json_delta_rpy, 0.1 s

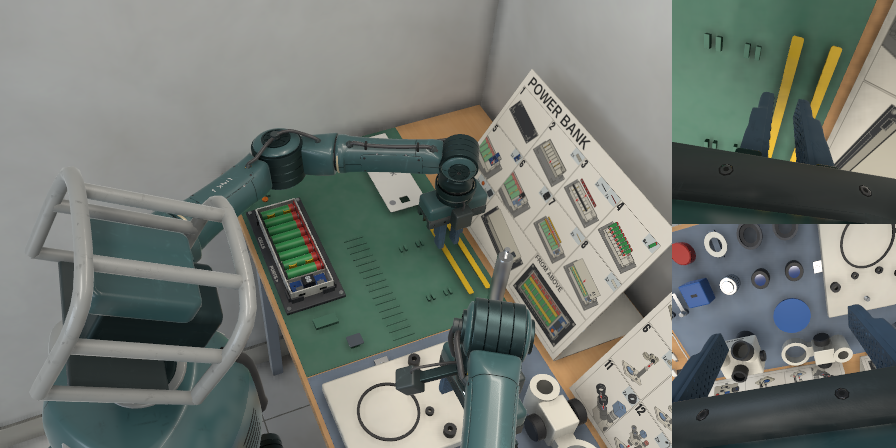R 376 -178 270, 0 0 -100, 0 100 0, 110. L 587 259 40, 0 1 -100, 100 0 0, 20. Base. Camera 85 -511 1125, 23 61 -76, 93 -36 -1

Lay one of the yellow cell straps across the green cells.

{"left": {"position": {"x": -0.4, "y": -8.2, "z": -4.8}}}
